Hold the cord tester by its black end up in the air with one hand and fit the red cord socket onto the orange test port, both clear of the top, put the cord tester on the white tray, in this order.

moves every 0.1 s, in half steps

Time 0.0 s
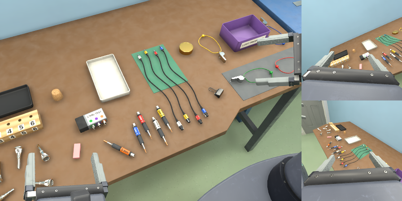C555 R571623369414542527520479596110e635544298 L458622304469524592588544519110e516541243

R500500500500500500496 L500500500500500500496
R496504496499500499500 L500506508
R492514491495500494485 L498518521497504500491
R482526487488500493500 L496530537493510498500
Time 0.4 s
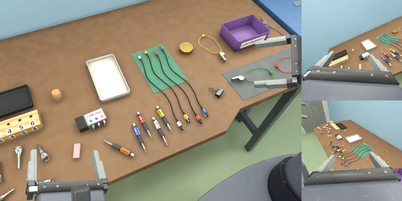C555 R570625367415546526519481596106e635544298 L458625307471525592588544516105e512542242

R474538484479502489475 L496540548487518498485
R471544486472504488500 L497544552483526497500
R471546489471508486489 L498544548480530497495
R468548495472512485500 L500542547480530497500
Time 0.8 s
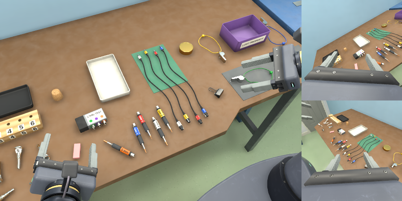C555 R563635365421558519522499597074e636544306 L457635318490538592590542492090e497545242

R468546497475518485490 L500542544480528497494
R467542500479522484500 L499540542480528497500
R466540499482524484490 L499540542480530497495
R466538499485528484500 L499542542477530496500
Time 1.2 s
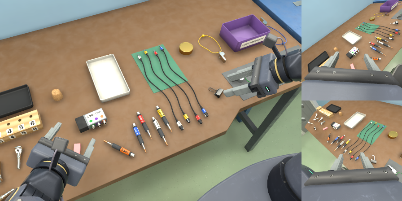C555 R557644364431569520536509593054e636545318 L456643327509549587588537470079e484550245

R469538496486530485489 L499542542477530496495
R475536493491530487500 L497538541480530497500
R479536489495532486490 L496540539480530497494
R484536485496532484500 L497540538480530497500
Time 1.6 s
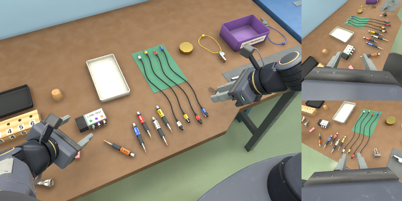C555 R550653363447579531560510579033e631547332 L455653338532563571578526442068e471557254

R488536484499532487490 L499538537480528497495
R492538483502532487500 L496538537480528497500
R495538480505532490500 L496540537480530497500
R499542482509534492500 L494540538480530497500
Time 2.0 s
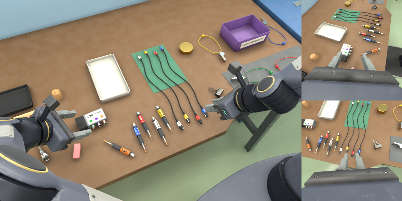C555 R548662359463582543578502562022e618552348 L453662346549571551563513423063e462567269

R500546486513534496500 L493538537480530497500
R497550491513530502500 L490542539482528498500
R493556501514526506500 L489548546484524498500
R493552507512520507500 L487546542490516498500
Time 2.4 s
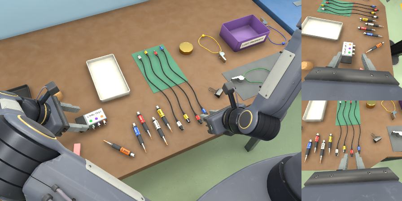C555 R546674358473577558590499544022e592564362 L450672355559575531546500411063e457581286

R494538508508510506500 L489534532
R497522506504504504500 L495516518
L500502506
R503500500501500501500
